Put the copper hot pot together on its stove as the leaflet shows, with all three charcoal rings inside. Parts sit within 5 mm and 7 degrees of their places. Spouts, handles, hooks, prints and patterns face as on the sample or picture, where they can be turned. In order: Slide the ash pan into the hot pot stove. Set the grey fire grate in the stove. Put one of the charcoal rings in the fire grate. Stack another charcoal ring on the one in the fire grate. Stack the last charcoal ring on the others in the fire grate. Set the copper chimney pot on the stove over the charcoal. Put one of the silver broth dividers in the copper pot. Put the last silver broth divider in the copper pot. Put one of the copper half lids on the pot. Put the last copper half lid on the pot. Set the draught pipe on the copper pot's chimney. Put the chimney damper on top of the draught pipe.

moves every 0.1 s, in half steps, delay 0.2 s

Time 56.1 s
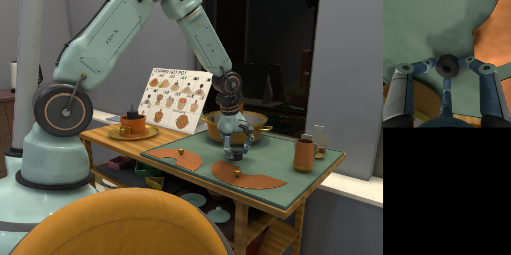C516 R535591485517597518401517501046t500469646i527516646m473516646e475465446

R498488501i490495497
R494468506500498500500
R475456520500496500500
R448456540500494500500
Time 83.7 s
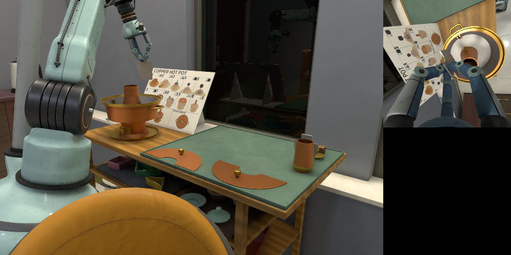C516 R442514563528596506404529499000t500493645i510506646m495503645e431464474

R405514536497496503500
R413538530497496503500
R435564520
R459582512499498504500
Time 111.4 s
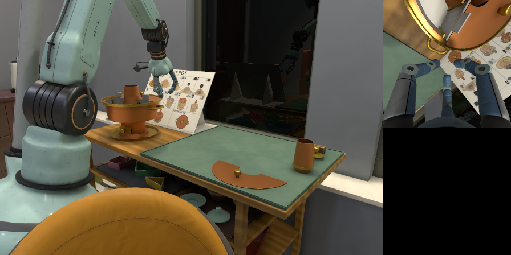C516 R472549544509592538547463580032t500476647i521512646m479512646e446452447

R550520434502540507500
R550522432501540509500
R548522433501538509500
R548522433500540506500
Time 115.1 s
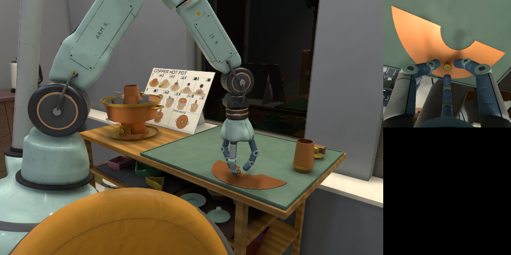C516 R531590447505600503560499420033t500476647i521512646m479512646e475461434

hold
hold
Rt500505500i496498500m503498500
hold
Rt500505500i496498500m503498500
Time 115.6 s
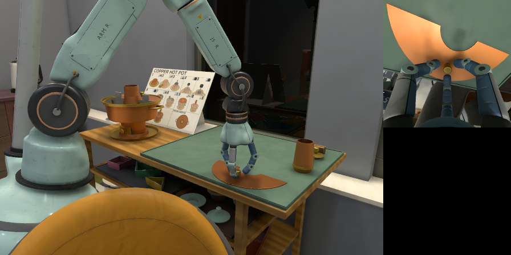C516 R531590447505600503560499420032t500476647i521512646m479512646e475461434

Rt500505500i496498500m503498500
Rt500505500i496498500m503498500
Rt500505500i496498500m503498500
Rt500505500i495498500m504498500
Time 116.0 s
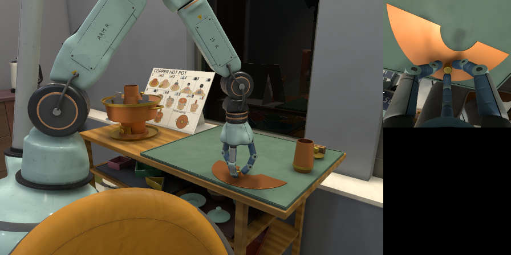C516 R531590447505600503560499420021t500483647i517509647m483510646e475461434

Rt500501500i495498500m504498500
Rt500499500i500500499m501499501
Rt500506497i492495495m507496496
Rt500513493i485491490m514492491
Rt500515492i482490489m517491489
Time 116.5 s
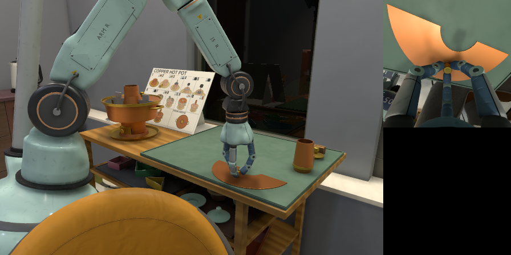C516 R531590447505600503560499420015t500485647i514508647m485508647e475461434

R498490506t500512494i486492492m513493492
R498472514t500511495m512493493
R495454530500498500500
R491440550500496500500
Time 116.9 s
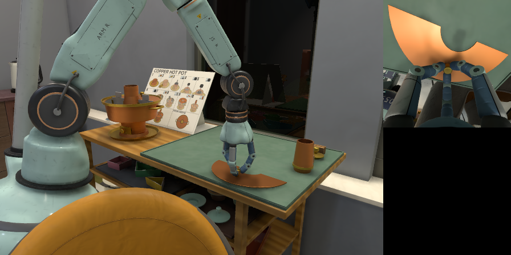C516 R531588448505600503560499420013t500487646i513508646m487508646e473460434

R486434565500496500500t500512494i484490491m515492492
R483428574499496502500t500514492i482489489m516491490
R485428577500494500500t500515492i480488488m518490489
R483430574500494500500
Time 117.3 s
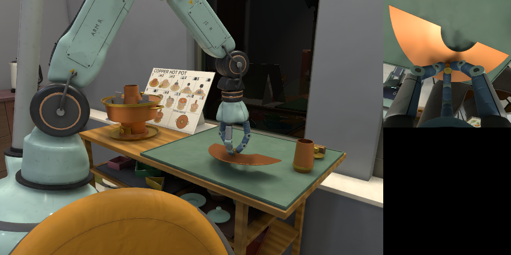C516 R528574461505600502562499422013t500487646i513507646m487508646e464455436

R475430576502496501500
R464436577502496501500
R454442574500494500500
R444448573
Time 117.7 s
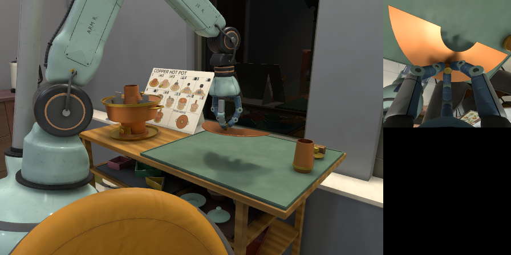C516 R522559478505600503565499424012t500488646i513507646m487508645e457452436

R436454570502496501500
R433458567502494501500
R428462566501494502500
R424464564501496502500
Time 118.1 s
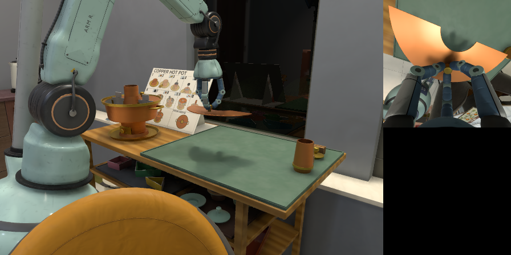C516 R508548493505600503568498427012t500488646i513507646m487508645e450450436

R422464562502496501500
R420466561502494501500
R419470559
R418474556500496500500
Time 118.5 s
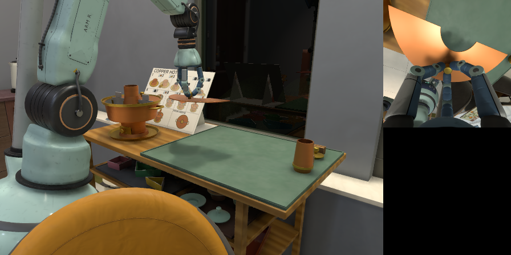C516 R491541507505600503571499429012t500488646i513507646m487508645e446448436

R412474555500494500500
R410476554501494502500
R409478551501496502500
R408482547502496501500
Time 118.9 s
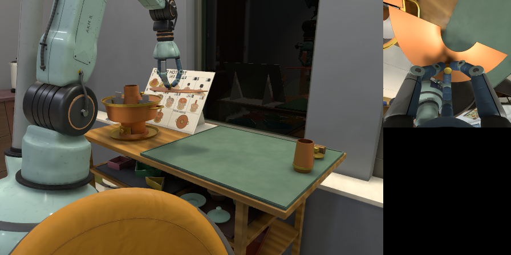C516 R472535519505600503573499432012t500488646i513507646m487508645e444448438

R406484546502494501500
R404484546499494502500
R404484546499494502500
R404486546
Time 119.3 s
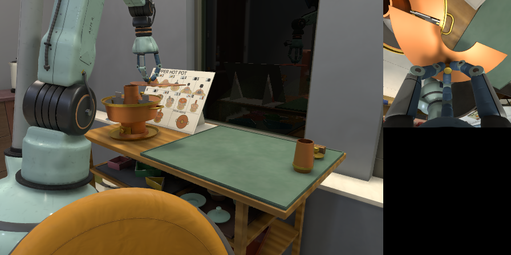C516 R452531529505600503576499435012t500488646i513507646m487508645e441449443

R407490545502496501500
R409498545502494501500
R420520542
R440552538499498502500
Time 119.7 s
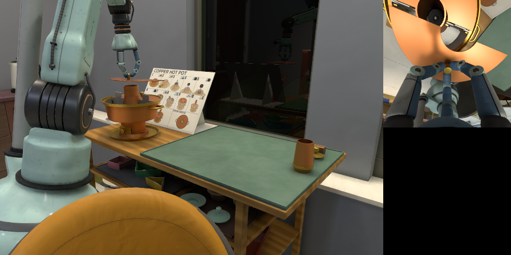C516 R431529539505600504578499438012t500488646i513507646m487508645e436452452

R467566525
R490562514
R501542504
R502518501502500501500
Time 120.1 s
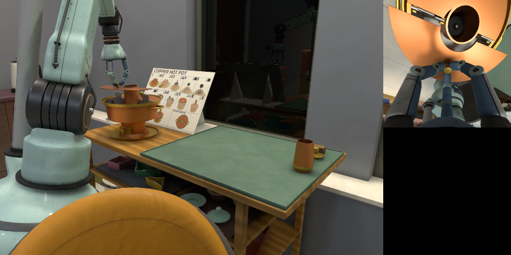C516 R422542545504600503579499438012t500488646i513507646m487508645e433456461

hold
hold
hold
R504514501504498499500
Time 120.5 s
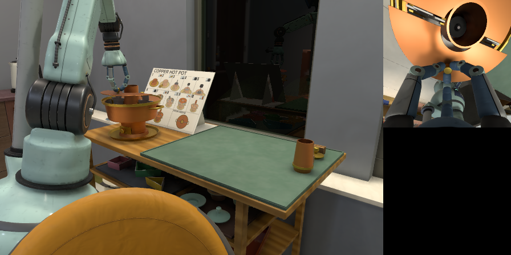C516 R422544545504600503579499438012t500488646i513507646m487508645e434456461

R505528504509498499500
R505532504507500498500
R505528506
R503524503
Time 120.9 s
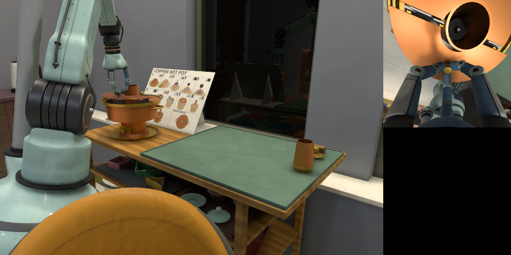C516 R423549546505600508579501439012t500488646i513507646m487508645e434456461

R499520502
R500510500
hold
hold
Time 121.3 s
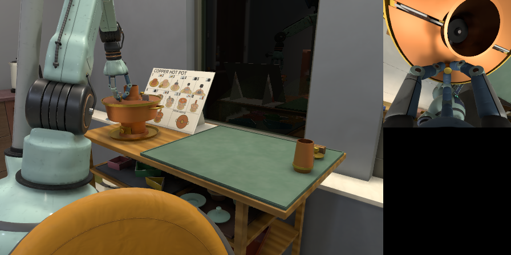C516 R424553546505600508579501439012t500488646i513507646m487508645e434457463

hold
R498502499t500508496i489494494m510495495
Rt500499500i499500500m501500500
R500500500t500498500i502501500m498501500
R500494500t500496500i503502500m497502500
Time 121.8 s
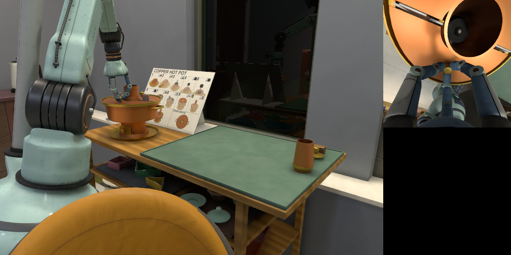C516 R423554546505600508579501439014t500487646i513508647m486508646e434457463

R500476500t500489500i509505500m491505500
R505458497t500488500i509505500m490506500
R532460483505502497500t500492500i506504500m495503501
R563472465512504495500
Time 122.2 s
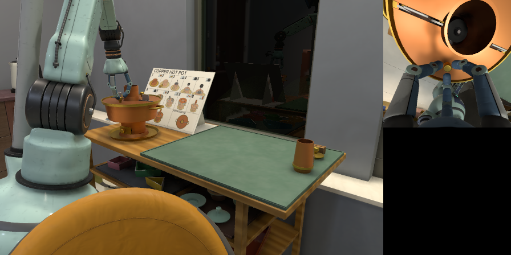C516 R424549546505600508579501439031t500477646i520511647m479512646e434456461

R582488452516504495500
R592502447521504492500
R594508445524504491500
R595508443526504491500
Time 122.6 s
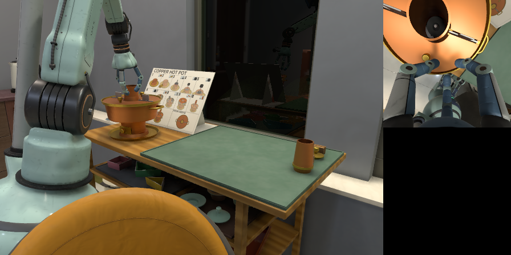C516 R441546537509598520577505437036t500474646i523513647m477513647e439450446

R595508443526504491500
R592508445522506490500
R594508447517506486500
R594510447512506487500
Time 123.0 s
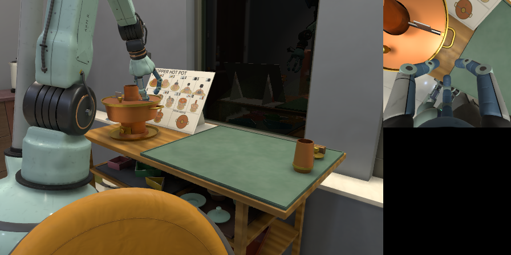C516 R462548526517591537576513436036t500474646i523513647m478513647e440446429

R594510447506508487500
R596508448502508488500
R596508448497508489500
R596508448495508488500
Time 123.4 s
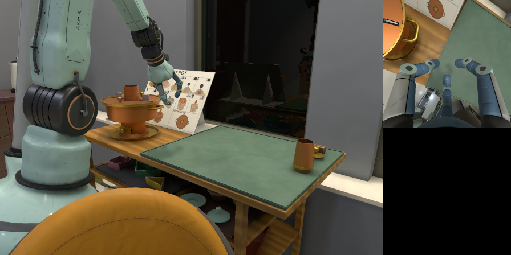C516 R483550514526587542573510433036t500474646i523513647m478513647e438445423

R598508446495510490500
R597508448495510490500
R597508450492508491500
R597510448492508491500
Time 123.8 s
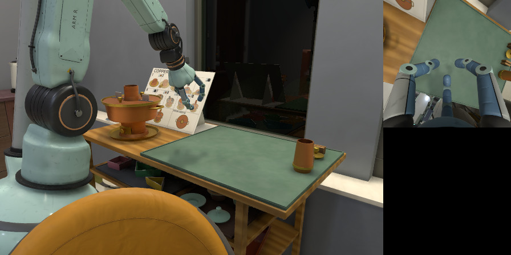C516 R504551503535586538569503428036t500474646i523513647m478513647e439445425

R598510446494508492500
R597508448494508492500
R598508446494508494500
R597510448493508496500
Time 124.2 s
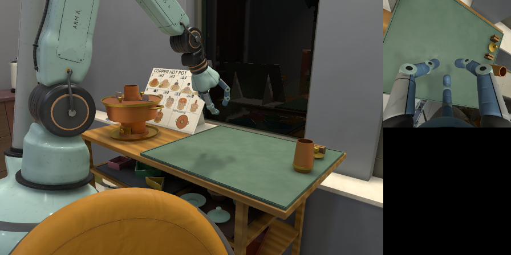C516 R525553491542585532565496425036t500474646i523513647m478513647e445447430

R597510448492508498500
R598510446494508498500
R596510446496506501500
R596510446498506501500
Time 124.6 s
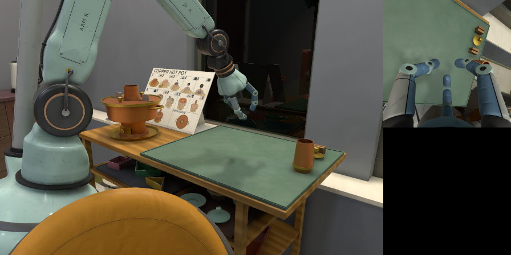C516 R546555480545585526561492421036t500474646i523513647m478513647e455451433

R597510448502506501500
R596510448504506499500
R591510449504504499500
R586512451507504498500
